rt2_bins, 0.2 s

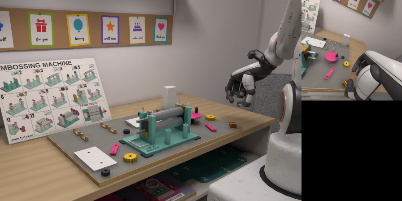R 433 -287 111, 8 18 -98, 94 -35 1, 16, tips 25 40 155, 24 93 156, 9 62 105, -14 57 94, -30 55 84. Base. Camera -160 634 415, 75 -61 -27, -63 -78 2

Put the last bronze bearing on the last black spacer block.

0 129 127 119 144 123 171 224 128 128 128 128 128 128 128 128 128 128 128 128 128 128 128 128 128 128
